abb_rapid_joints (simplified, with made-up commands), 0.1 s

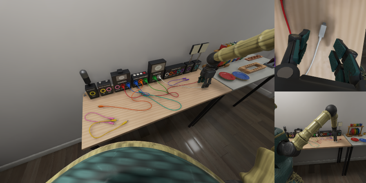R joints 138 31 4 92 -48 -49 97, 780 -517 893, 2 -17 -99, -99 -12 0, 56. Torso joints 565. Base. Head 5 46. Camera 131 6 1415, 70 6 -72, 8 -100 0
MoveAbsJ [137.8,31.4,3.6,91.5,-47.9,-49.1,97.1], v10, fine, tool0;
g_MoveTo 55.7;
Set_torso [564.7];
Set_base [0.0,0.0,0.0];
Set_head [4.5,45.7];

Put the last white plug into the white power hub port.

MoveAbsJ [138.4,32.8,3.7,92.0,-47.7,-47.9,96.5], v60, fine, tool0;
Set_base [-0.1,0.0,0.0];
